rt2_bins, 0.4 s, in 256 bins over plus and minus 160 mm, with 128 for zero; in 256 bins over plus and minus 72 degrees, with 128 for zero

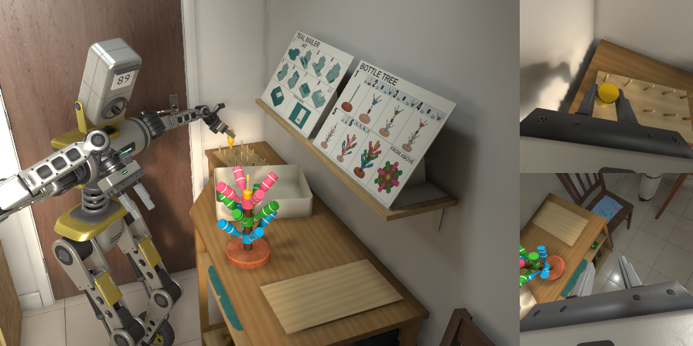R 391 -250 374, 61 0 -79, -1 -100 0, 43. L 39 835 97, 41 59 -70, 82 -57 0, 32. Base. Camera 1117 -1055 1047, -38 79 -47, 90 44 1

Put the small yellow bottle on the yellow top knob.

0 128 128 128 128 128 128 154 137 119 169 125 128 124 194 128 128 128
